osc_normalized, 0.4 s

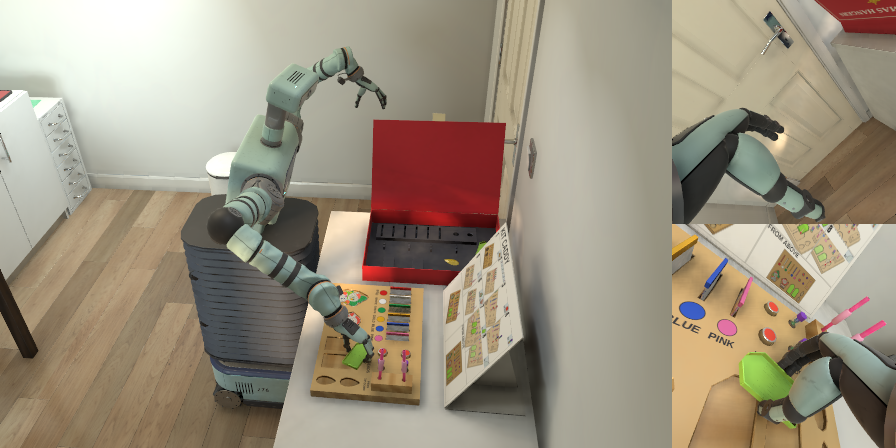R 422 -588 36, 0 0 -100, 91 -42 0, 41, tips 13 12 104, 18 66 105, 3 66 105. L 360 432 247, 0 0 -100, -100 0 0, 81, tips 13 11 103, 18 -89 104, 4 -89 105. Base. Camera 566 -1686 1266, -13 80 -59, 99 14 -4

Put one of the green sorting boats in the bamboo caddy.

[0.000, 0.001, 0.188, 0.000, 0.000, 0.000, 0.35, 0.000, 0.000, 0.000, 0.000, 0.000, 0.000, 0.000, 0.000, 0.000, 0.000, 0.000, 0.000, 0.000, 0.000, 0.000, -1.00, 0.000, 0.000, 0.000, 0.000, 0.000, 0.000, 0.000, 0.000, 0.000, 0.000, 0.000, 0.000]
